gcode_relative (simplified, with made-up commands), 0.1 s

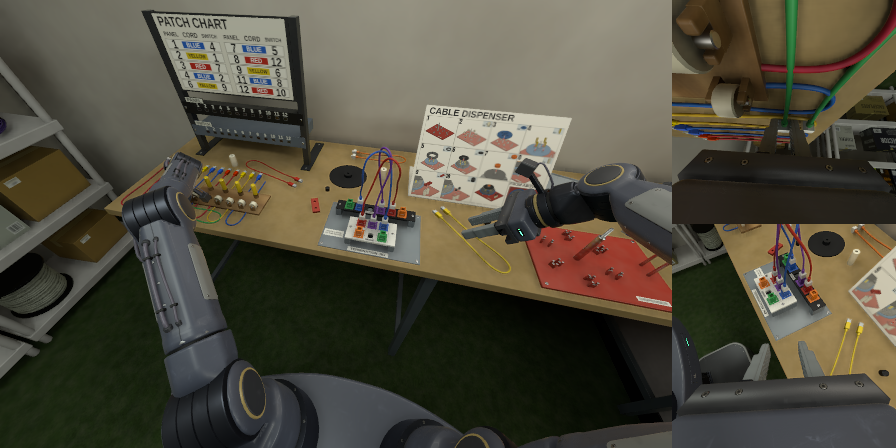R 487 -196 178, 26 59 -77, 92 -40 1, 40. L 558 724 18, 5 68 -73, -100 8 0, 16. Base. Camera 51 19 594, 66 15 -73, 22 -97 0

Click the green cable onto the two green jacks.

T1 G91 G1 X0.1 Y1.2 Z-4.0 A-0.1 B-1.6 C5.6 S40.4
T2 G91 G1 X-4.4 Y0.5 Z12.2 A-0.6 B0.0 C0.0 S0.0
